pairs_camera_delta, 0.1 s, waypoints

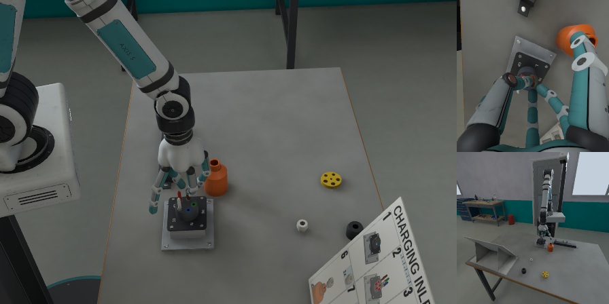R -92 76 1261, 7 73 68, 87 29 -40, 13, tips 0 -14 146, 92 -30 144, 9 12 146, -9 11 146, -91 -30 144. Base. Camera 1035, -3 -73 -69

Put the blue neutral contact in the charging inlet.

position x=+10 y=-68 z=+25 rotation rx=-0.3 ry=-7.2 rz=-18.2 grip=+4 thumb thumb_x=+0 thumb_y=-2 thumb_z=+0 index index_x=+18 index_y=-6 index_z=-12 middle middle_x=+1 middle_y=+2 middle_z=+0 ring ring_x=-1 ring_y=+1 ring_z=+0 little little_x=-18 little_y=-6 little_z=-12 | base forward=+0 left=-1 turn_left=+0.0
